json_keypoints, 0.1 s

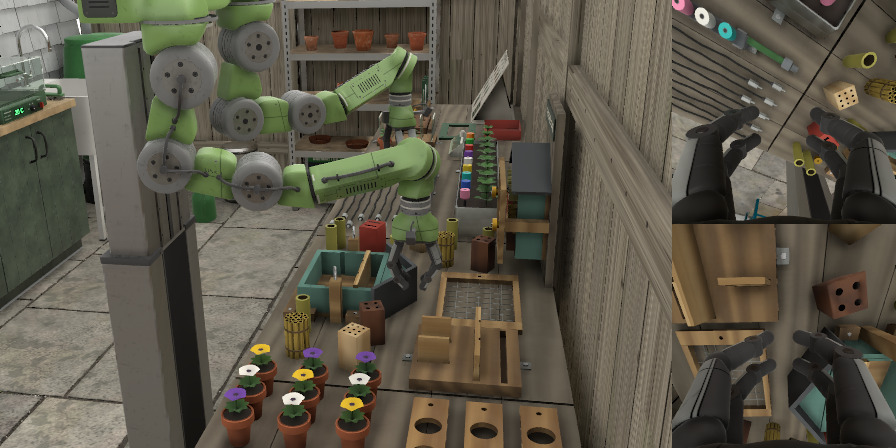R 490 -84 116, 0 0 -100, -100 0 0, 20, tips 18 -18 147, 18 18 147, -18 18 147, -18 -18 146. L 401 479 211, 0 0 -100, 47 -88 0, 56, tips 18 36 147, 18 -36 146, -18 -36 146, -18 36 146. Base. Camera 609 -1493 771, -18 92 -35, 98 18 -3
{"right": {"points": [490.5, -83.7, 235.9, 510.4, -83.7, 115.8, 470.3, -83.9, 115.9], "thumb": [18.5, -18.2, 146.8], "index": [18.4, 17.9, 146.7], "middle": [-18.4, 17.8, 146.6], "ring": [-18.4, -17.5, 146.3]}, "left": {"points": [400.7, 479.4, 331.3, 418.5, 445.6, 211.4, 383.0, 512.7, 211.2], "thumb": [18.4, 36.4, 146.8], "index": [18.4, -35.6, 146.5], "middle": [-18.4, -35.6, 146.5], "ring": [-18.4, 35.6, 146.5]}, "base": [0.0, 0.0, 0.000]}

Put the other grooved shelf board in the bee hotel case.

{"right": {"points": [528.8, -121.3, 236.1, 549.4, -122.0, 116.3, 509.6, -122.1, 116.0], "thumb": [18.5, -18.3, 146.8], "index": [18.4, 18.0, 146.6], "middle": [-18.4, 17.9, 146.5], "ring": [-18.4, -17.6, 146.2]}, "left": {"points": [400.7, 479.3, 331.3, 418.4, 445.6, 211.4, 383.1, 512.5, 211.2], "thumb": [18.4, 36.2, 146.7], "index": [18.4, -35.7, 146.7], "middle": [-18.4, -35.7, 146.7], "ring": [-18.4, 35.8, 146.7]}, "base": [0.0, -0.1, 0.000]}
